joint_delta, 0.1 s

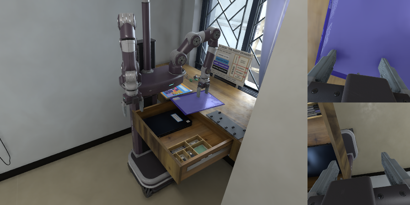R joints 24 -6 32 133 0 19 -24, 255 -276 1065, 1 -1 -100, 0 -100 1, 94. L joints 79 42 26 122 0 -10 -73, 109 439 898, 0 0 -100, 10 -100 0, 93. Torso joints 824. Base. Camera 1085 -637 1696, -72 44 -54, 52 85 -1

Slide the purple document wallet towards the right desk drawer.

R499499499501501501500500 L492502511508500481496501 B500500500
